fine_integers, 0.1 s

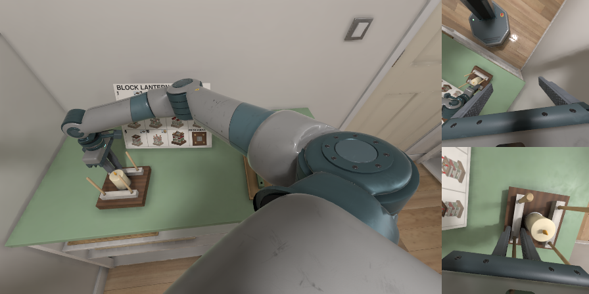R 693 -49 845, 0 0 -100, -75 66 0, 28. L 562 291 1240, 0 0 -100, 0 100 0, 128. Base. Head -46 50. Camera 110 -54 1485, 44 -46 -77, -72 -70 0
69338,-4875,84520,12895,-28591,-7,2778,56199,29138,124034,6,-31394,15,12800,0,0,0,-8019,8792

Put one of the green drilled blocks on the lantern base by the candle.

69386,-4853,88309,12894,-28590,-16,2778,56176,29124,124049,1,-31409,4,12800,-2,3,3,-8005,8790
